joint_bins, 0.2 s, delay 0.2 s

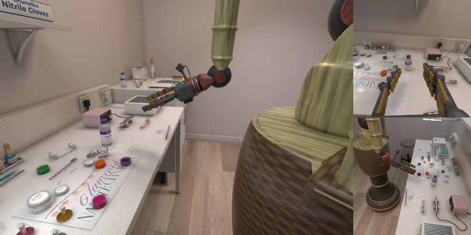R joints 10 22 40 115 124 64 -4, 573 117 185, 64 65 -41, 74 -67 11, 66. Torso joints 264. Camera -33 423 373, 77 -55 -34, -58 -82 0

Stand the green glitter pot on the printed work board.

106 133 123 120 132 113 140 128 128
